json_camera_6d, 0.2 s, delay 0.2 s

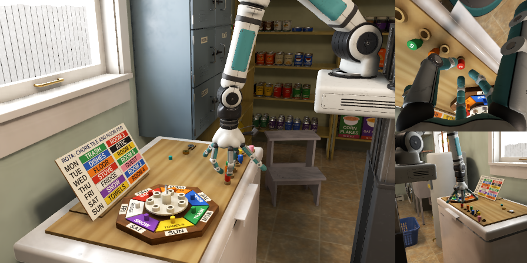R 103 126 1174, 1 95 32, -54 28 -79, 34, tips 0 -25 146, 113 -37 129, 15 20 147, -15 20 146, -112 -37 129. Base. Camera 568, -1 -95 -32
{"arm": {"position": [0.103, 0.126, 1.174], "rotation": [0.841, 0.167, -0.515, -0.541, 0.277, -0.794], "gripper": 0.034, "thumb": [0.000, -0.025, 0.146], "index": [0.113, -0.037, 0.129], "middle": [0.015, 0.020, 0.147], "ring": [-0.015, 0.020, 0.146], "little": [-0.112, -0.037, 0.129]}, "base": [0.000, 0.000, 0.000]}

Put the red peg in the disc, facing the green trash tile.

{"arm": {"position": [0.103, 0.144, 1.181], "rotation": [0.841, 0.167, -0.515, -0.542, 0.277, -0.794], "gripper": 0.023, "thumb": [0.000, -0.020, 0.146], "index": [0.113, -0.037, 0.129], "middle": [0.011, 0.015, 0.147], "ring": [-0.012, 0.016, 0.146], "little": [-0.112, -0.037, 0.130]}, "base": [0.000, 0.000, 0.000]}
